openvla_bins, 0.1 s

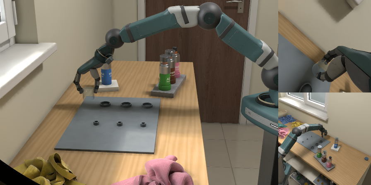R -203 -10 1544, 1 93 35, -99 -3 11, 39, tips 15 19 124, 24 73 125, 6 73 125. Base. Camera 1411, -1 -94 -35

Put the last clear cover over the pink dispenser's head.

136 114 137 128 134 130 65 128 128 128 128 128 128 128 128 128 128 128 128
